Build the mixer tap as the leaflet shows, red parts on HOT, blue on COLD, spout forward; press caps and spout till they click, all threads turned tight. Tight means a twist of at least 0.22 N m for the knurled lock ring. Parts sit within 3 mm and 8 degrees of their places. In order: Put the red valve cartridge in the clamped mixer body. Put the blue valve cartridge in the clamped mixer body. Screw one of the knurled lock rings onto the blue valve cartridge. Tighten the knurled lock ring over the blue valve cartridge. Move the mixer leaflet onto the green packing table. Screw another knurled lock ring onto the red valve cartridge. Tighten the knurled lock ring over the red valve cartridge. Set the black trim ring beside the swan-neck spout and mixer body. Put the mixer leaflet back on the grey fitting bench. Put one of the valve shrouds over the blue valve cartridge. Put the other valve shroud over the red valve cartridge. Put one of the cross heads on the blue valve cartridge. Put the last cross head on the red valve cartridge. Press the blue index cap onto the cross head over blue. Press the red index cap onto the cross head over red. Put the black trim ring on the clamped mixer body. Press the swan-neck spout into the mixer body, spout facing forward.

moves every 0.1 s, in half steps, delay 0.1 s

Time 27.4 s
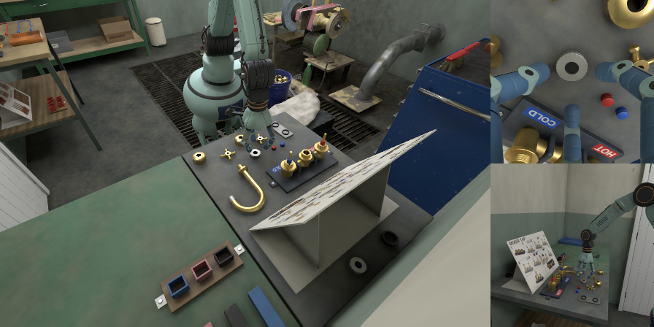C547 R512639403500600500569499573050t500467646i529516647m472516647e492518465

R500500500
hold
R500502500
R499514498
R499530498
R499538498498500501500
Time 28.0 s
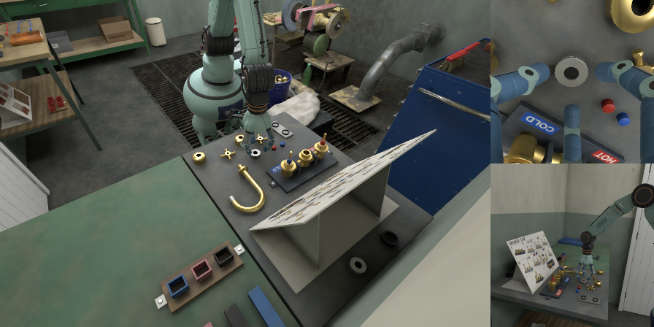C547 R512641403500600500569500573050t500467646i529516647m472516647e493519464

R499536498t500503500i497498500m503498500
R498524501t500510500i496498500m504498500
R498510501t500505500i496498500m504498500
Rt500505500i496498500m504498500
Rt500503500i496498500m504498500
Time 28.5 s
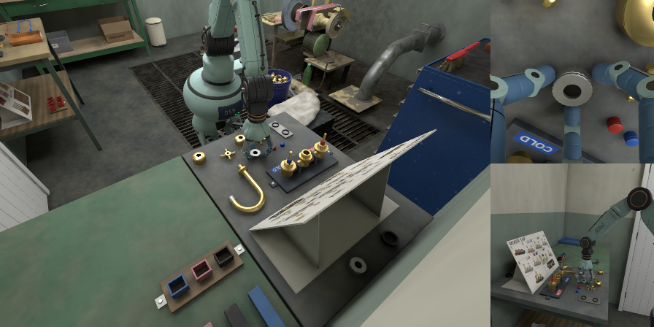C547 R511648403500600500569500573041t500474647i526515647m475515647e494522460

Ri496497500m504498500
Rt500501500i498499500m501499500
Rt500506498i492496497m508495497
Rt500512494i484491492m516491492
Rt500515493i482489490m519489490
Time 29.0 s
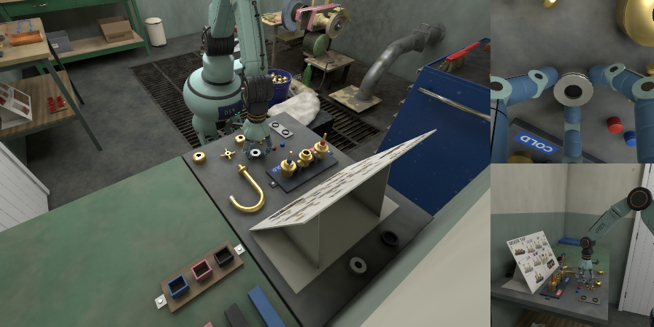C547 R511648403500600500569500573034t500476647i522513646m478513646e494522460

Rt500513494i484491492m516490492
hold
Ri483491492m516490491
R502498499t500513494m517490491
R503478497500498500500
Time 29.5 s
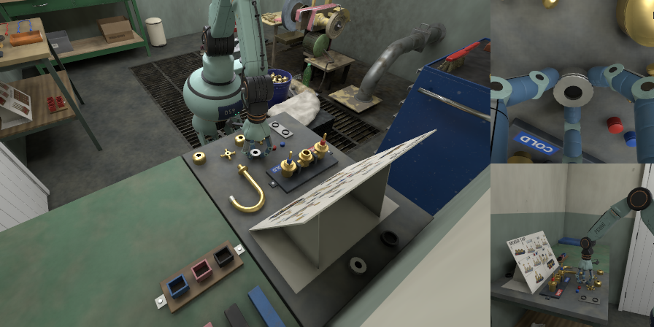C547 R511648403500600500569500573032t500477646i521512645m479512646e494522460

R506452493500494500500
R519422483500478500500i483490492m517489492
R536404467501462502500m517489491
R552402449501452502500t500514494
R566406436502448499500
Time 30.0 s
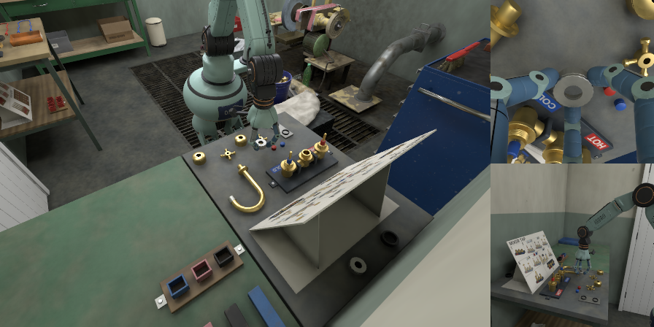C547 R517630397500600499552501585032t500477646i521512646m479512646e493518465

R571426429502450499500
R574444426500452500500
R564476437500462500500
R544510456500476500500
R526536475500488500500
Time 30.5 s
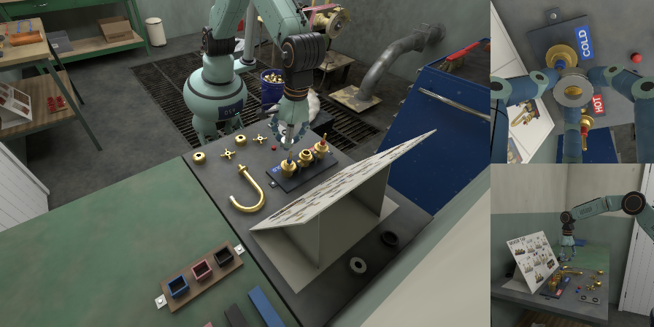C547 R535616380499600500514500599032t500477646i521512646m479512646e500527457

R510552489
R503556497
R500548500
R500530500
R500512500
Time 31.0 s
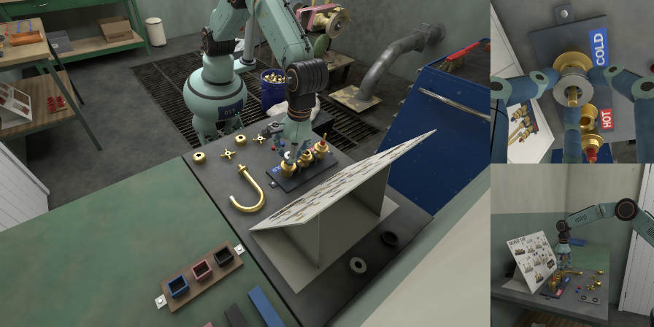C547 R537628378499600501510499599032t500477646i521512646m479512646e503534452

hold
hold
hold
R500504500498500501500
R500508500497500503500
R502510499497500503500
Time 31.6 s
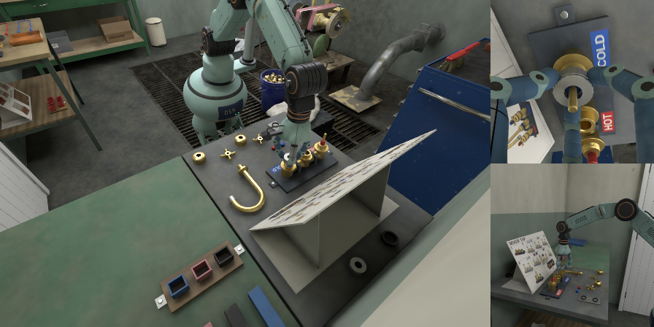C547 R537629378499600500511500599032t500477646i521512646m479512646e503534452

R502510499
R500510500498500501500
R500512500i483491492m516488491
R500512500
R500510500
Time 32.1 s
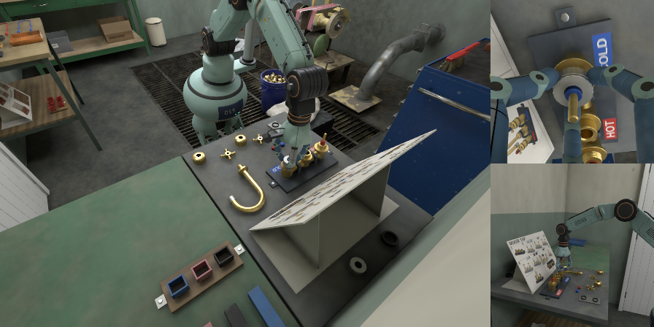C547 R537632378498600498510502599032t500477646i521512646m479512646e504535451

R500500500
hold
hold
hold
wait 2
R499500498500548500500
